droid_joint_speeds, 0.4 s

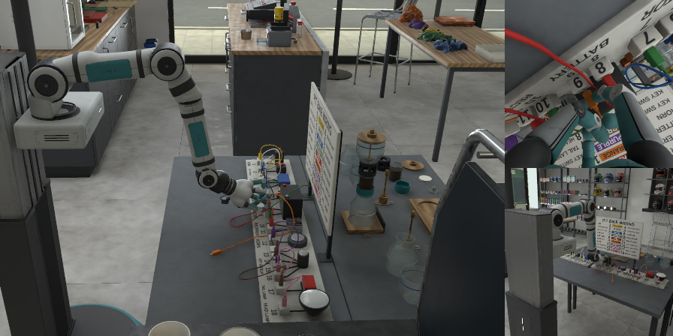R joints -2 75 94 -8 -47 3, 732 45 55, 83 12 -54, 53 6 84, 39, tips 0 28 99, 12 3 141, 16 21 108, -16 21 108, -11 3 140. Torso joints 861. Base. Camera 561 -1636 1022, 6 90 -44, 100 -6 2

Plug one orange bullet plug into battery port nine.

[0.26, 0.05, -0.15, -1.02, 0.02, 0.25, 0.76, 0.000, 0.000, 0.000, 0.000, 0.000, 0.000, 0.000, 0.000, 0.000, 0.000, 0.000, 0.000, 0.000, 0.000, 0.000, 0.000, 0.000, 0.000, 0.000]
